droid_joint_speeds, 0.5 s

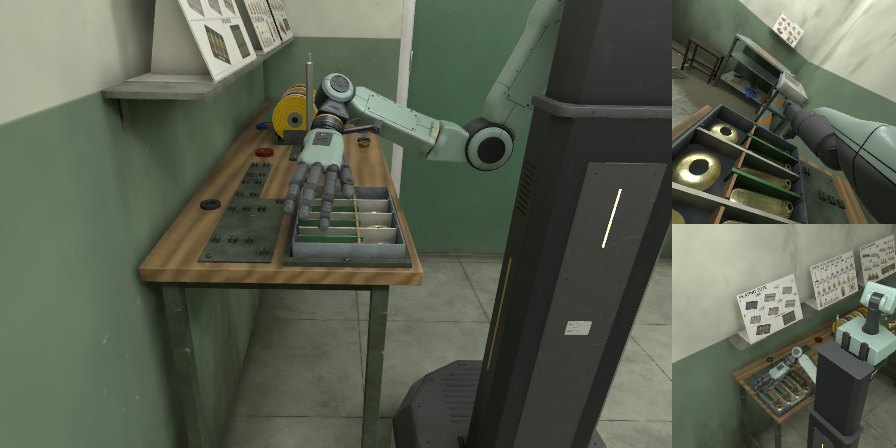R joints -90 16 97 50 -97 -66, -89 488 54, -23 4 -97, -96 18 23, 10, tips 69 124 88, 29 122 150, 6 184 122, -22 173 116. Torso joints 672. Base. Camera -880 478 407, 90 -1 -43, 0 -100 2

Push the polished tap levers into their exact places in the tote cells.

[-0.01, 0.18, -0.34, 0.05, -0.13, -0.33, 0.92, 0.000, 0.000, 0.000, 0.000, 0.000, 0.000, 0.000, 0.000, 0.000, 0.000, 0.000, 0.000, 0.000, 0.000, 0.000, 0.000]
